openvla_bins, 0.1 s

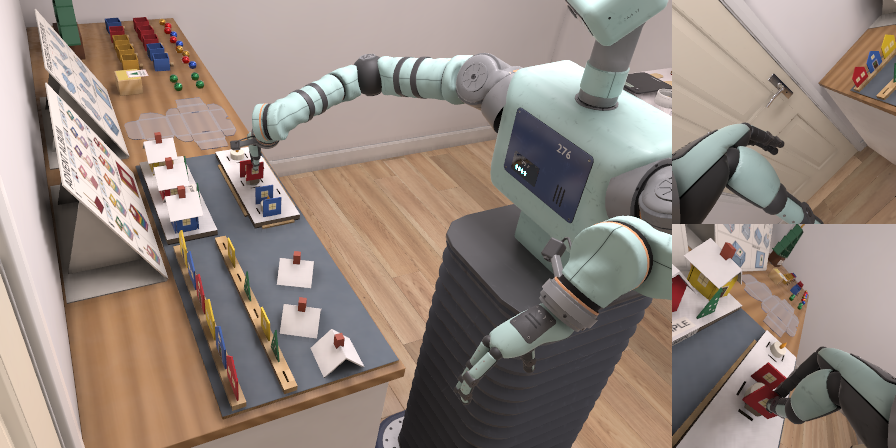R -194 -144 1425, -10 75 65, -29 -65 70, 0, tips 13 32 105, 14 42 105, 6 37 54. L 194 185 717, -8 79 60, 91 -20 37, 81, tips 13 10 103, 18 -89 104, 3 -90 105. Base. Camera 849, 8 -79 -60

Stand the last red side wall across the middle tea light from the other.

128 128 128 128 128 128 0 128 128 128 128 128 128 128 128 128 128 128 128 128 128 128 255 128 128 128 128 128 128 128 128 128 128 128 128
